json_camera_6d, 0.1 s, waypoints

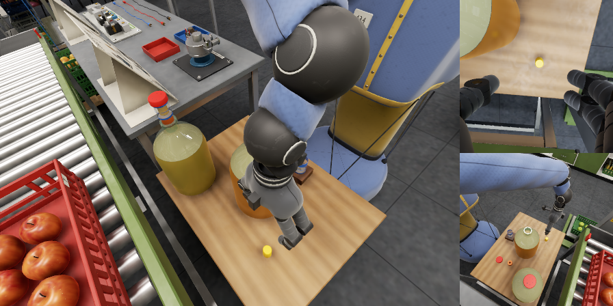R 89 138 475, 13 61 79, 64 56 -53, 88, tips 0 -61 177, 15 50 178, -15 50 178. Camera 708, -12 -61 -78
{"arm": {"position": [0.089, 0.138, 0.475], "rotation": [0.758, -0.570, 0.317, 0.639, 0.555, -0.532], "gripper": 0.088, "thumb": [0.000, -0.061, 0.177], "index": [0.015, 0.050, 0.178], "middle": [-0.015, 0.050, 0.178]}}

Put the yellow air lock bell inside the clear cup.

{"arm": {"position": [0.098, 0.214, 0.540], "rotation": [0.792, -0.535, 0.296, 0.598, 0.581, -0.551], "gripper": 0.060, "thumb": [0.000, -0.045, 0.177], "index": [0.015, 0.038, 0.178], "middle": [-0.015, 0.038, 0.178]}}
